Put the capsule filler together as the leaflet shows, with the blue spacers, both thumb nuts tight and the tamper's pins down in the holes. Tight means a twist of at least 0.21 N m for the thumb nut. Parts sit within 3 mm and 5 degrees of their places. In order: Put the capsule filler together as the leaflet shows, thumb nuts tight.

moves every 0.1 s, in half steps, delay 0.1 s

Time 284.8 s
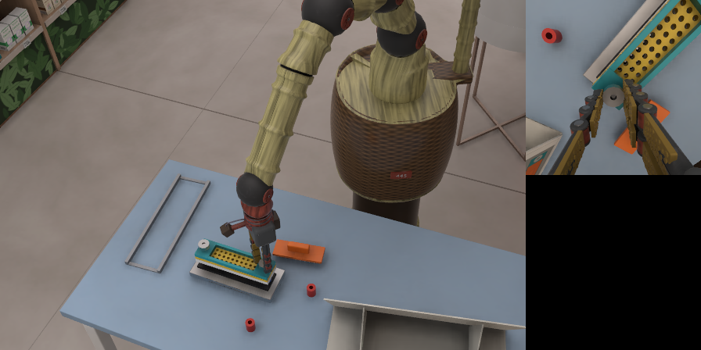C546 R472843502500600500475500597028e518698560

R500496503501614501500
R501496504501614501500
R501496504501614501500
R501496504501614501500
R501496504501614501500
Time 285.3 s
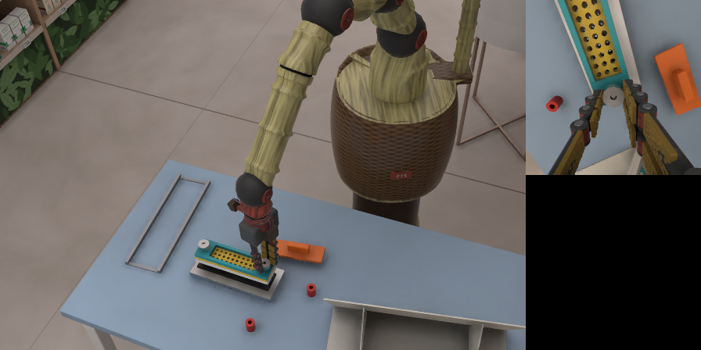C546 R472843501500600500578500562027e518698560

R501496504501614501500
R503496506500614503500
R503496506500614503500
R503496506500614500500
R503496506500614500500
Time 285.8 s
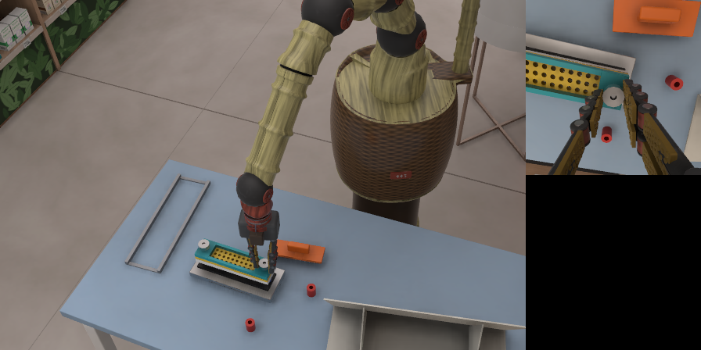C546 R472843501500600500596500473028e518698560

R503496506500614500500
R504496504500614500500
R504496504500614500500
R504496504500614500500
R504496504500614500500
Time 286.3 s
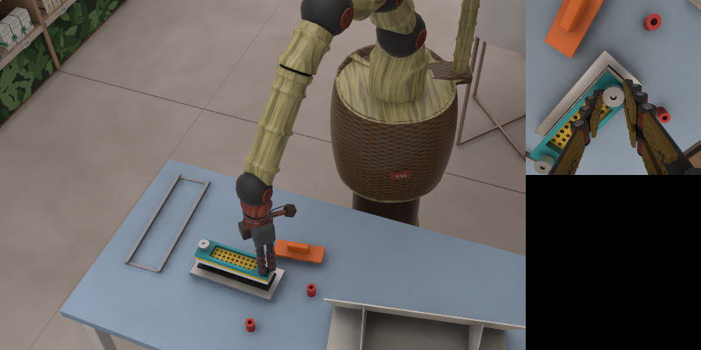C546 R472843502500600500515500401027e518698560

R504496504500614500500
R504496501500614500500
R504496501501614501500
R504496501501614501500
R504496501500614500500
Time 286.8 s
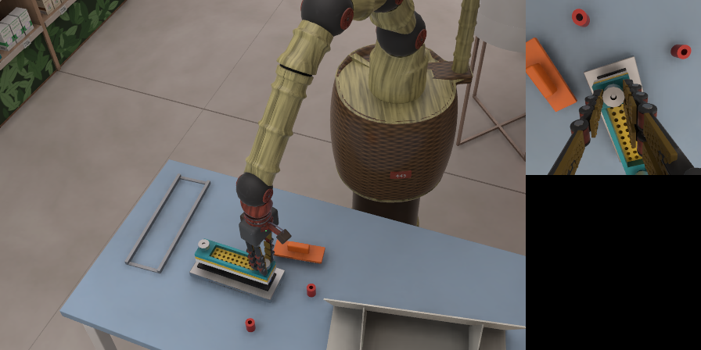C546 R472843502500600500429500430028e518698560

R504496501500614500500
R501496501500612500500
R501496501499612501500
R501496501499606501515
R501496501500568500500
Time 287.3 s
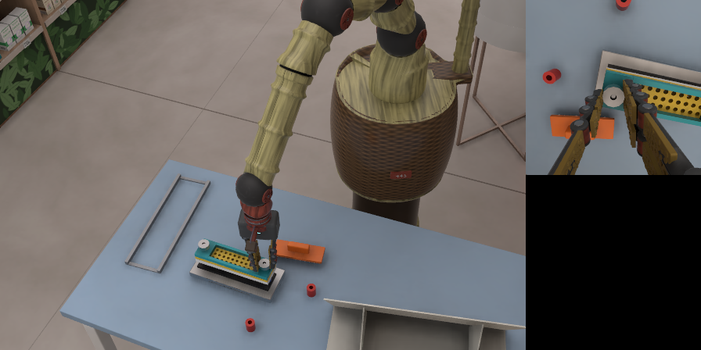C546 R472843502500600500406500535027e518698560

hold
hold
hold
hold
R503496503501492501500
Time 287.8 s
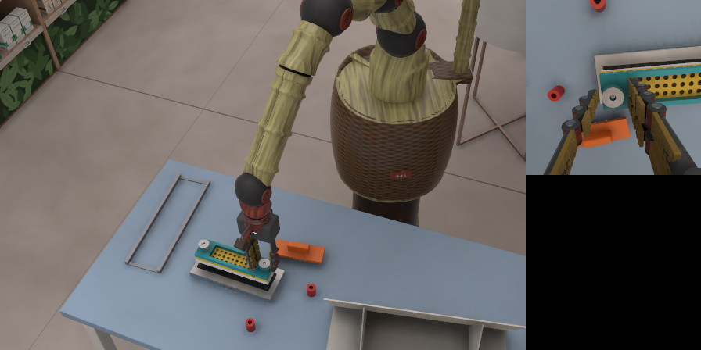C546 R472843502501600500411501545043e518698560

R503496503500456500500
R504496501500418500500
R503496503500400500500
R501496501499396499500
R501496501499394499500
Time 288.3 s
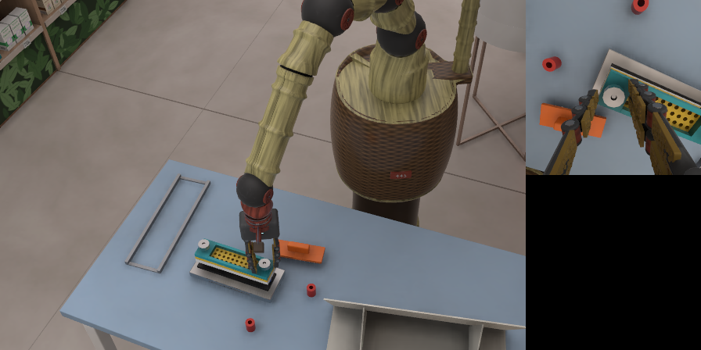C546 R472843502500600501401500487043e518698559

R500496503499394499500
R503496503500396500500
R503496503500396500500
R503496503500394500500
R503496503499394499500
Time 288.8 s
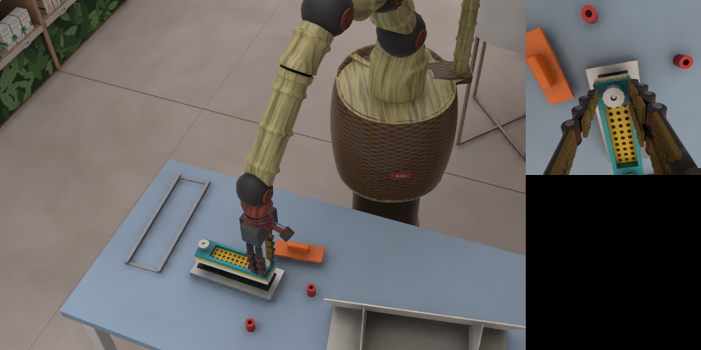C546 R472843502500600500456500410043e518698559

R503496503499396499500
R501496501500396500500
R501496501500396500500
R503496503500396500500
R503496503500394500500
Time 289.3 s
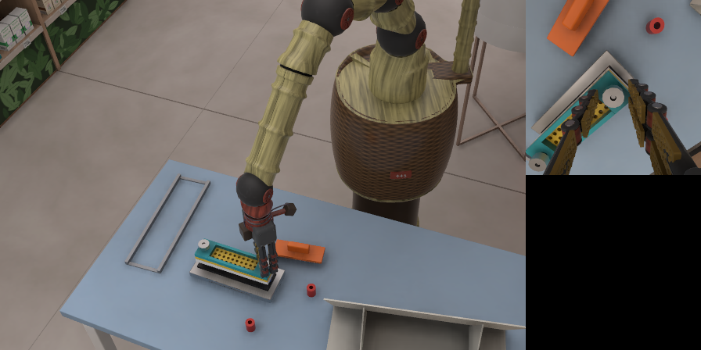C546 R472843502500600500557500418043e518698560

R503496503500394500500
R501496501500396500500
R501496501500396500500
R501496501500394500500
R503496503501402499479
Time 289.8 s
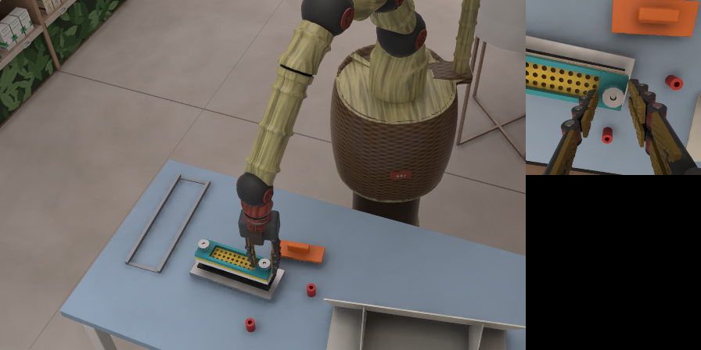C546 R472843502500600500600500502043e519698560

R503496503500438500500
R501498501
hold
R501496504500500500500
hold
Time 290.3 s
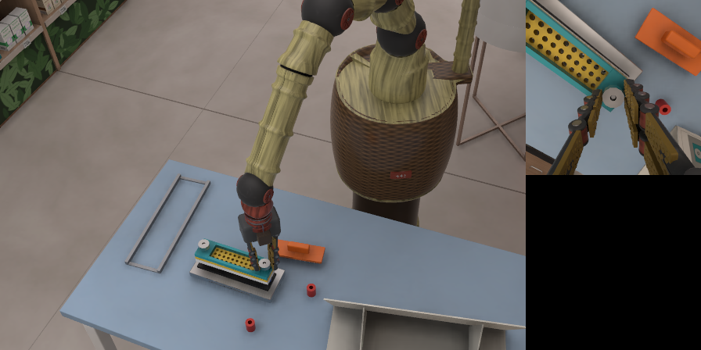C546 R472843502500600500596500529028e518698559

R503496503
hold
R503496503500500500492
R503496503500508500500
R503496503500542500500
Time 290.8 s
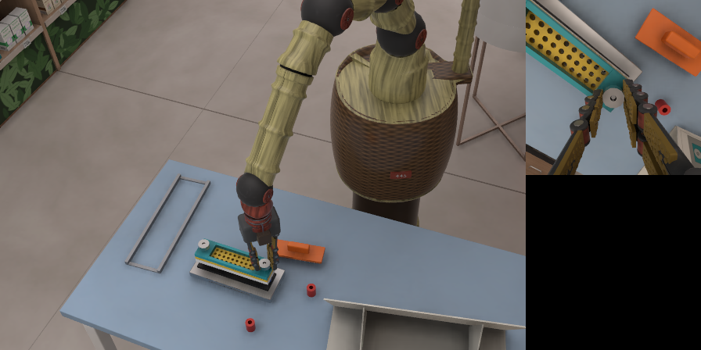C546 R472843502500600500596500529028e518698559

R503496503500578500500
R503496503500596500500
R503496503500598500504
R503496503500598500500
R503496503501598501500
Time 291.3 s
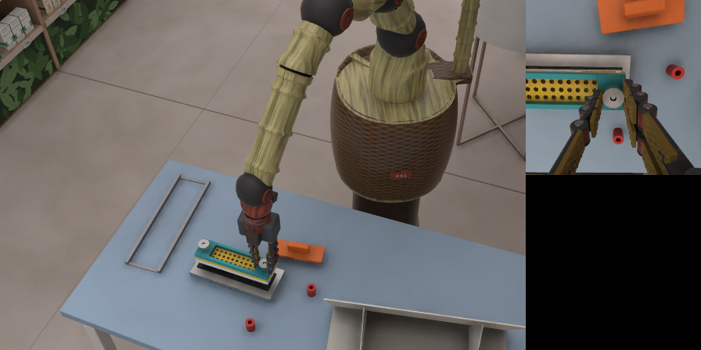C546 R472843502500600500590500456028e518698560

R503496503501600501500
R501496501500600500500
R501496501499600501500
R500496503500598503500
R500496503500598503500
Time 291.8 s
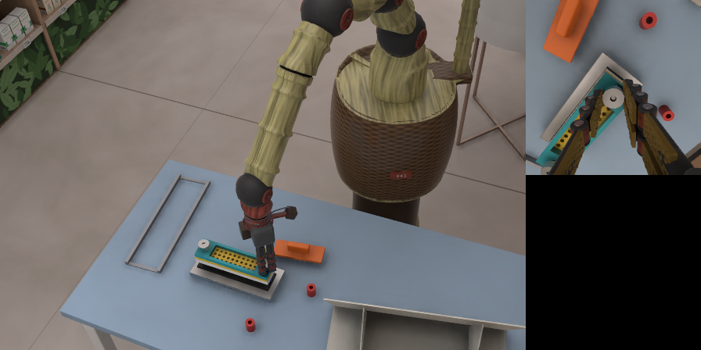C546 R472843502500600500519500402028e518698559

R500496503500600500500
R501496504500600500500
R501496504500600503500
R503496503501602501500
R501496501500594500500
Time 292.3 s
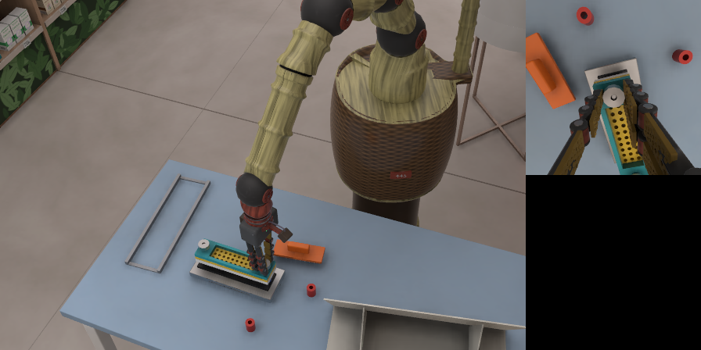C546 R472843502500600500434500425028e518698560

R500496503500560500500
hold
R500496506501504501500
hold
hold
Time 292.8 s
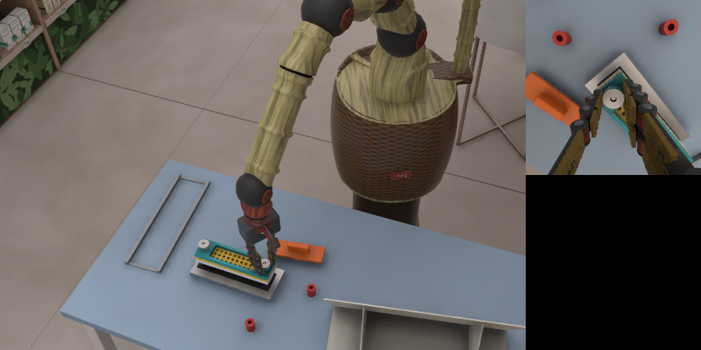C546 R472843501500600500412500453027e518698560

R500496506501528501500
R500496506501554501500
R501496507501542501500
hold
hold
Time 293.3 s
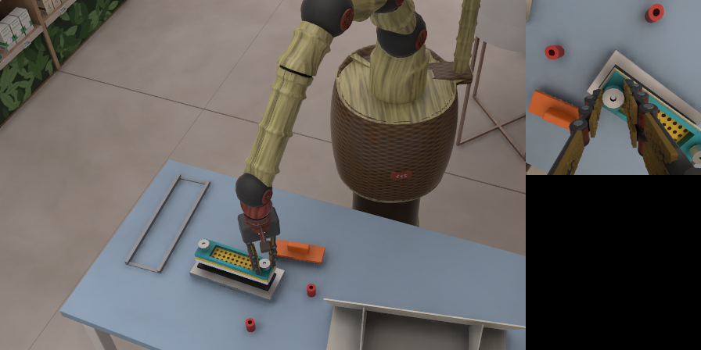C546 R472843502500600500403500476029e518698560

R501496501500500500500
hold
R501498501500500500514
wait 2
R501500501
hold
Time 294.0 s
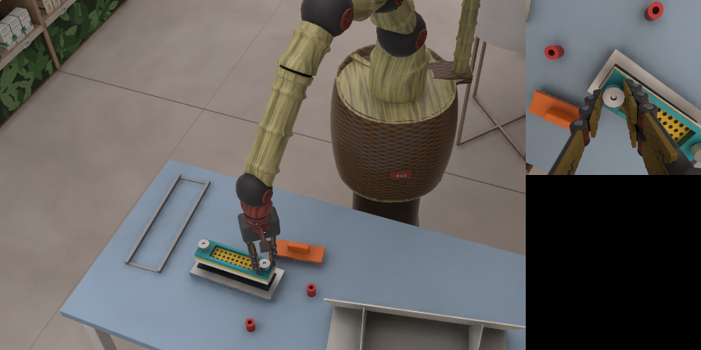C546 R472843502500600500403500477034e518699559

R503496503
hold
hold
hold
hold
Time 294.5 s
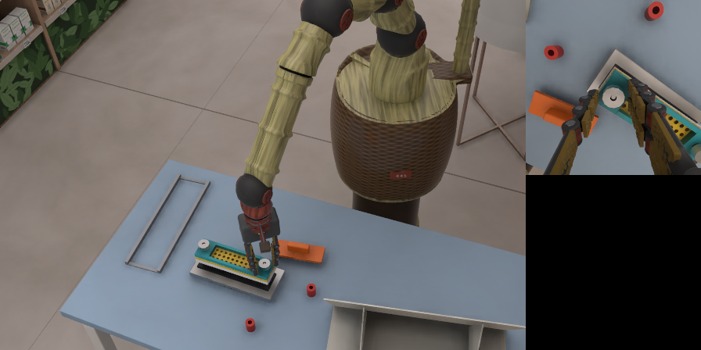C546 R472844502500600500403500477042e518698559

R503476503500494500500
R506458506500488500500
R510450510499478501500
R515460516500468500500
R518468519500462500500
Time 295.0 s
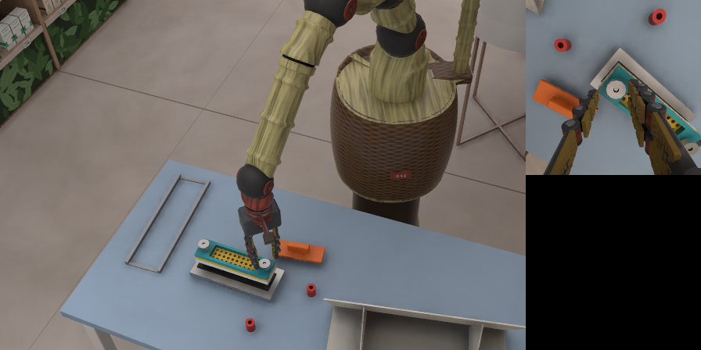C546 R473836503500600500406500465042e520694562

R521480522501462499500
R524492524501462499500
R528500529500462500500
R533508535500462500500
R536516540500462500500
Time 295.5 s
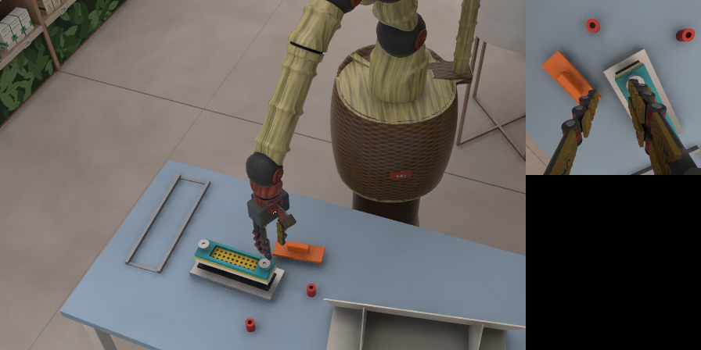C546 R479834509500600500424500435042e524688566

R537522542500462500500
R537526539500462500500
R535528536501462499500
R531526532501464499500
R528524529499466499500
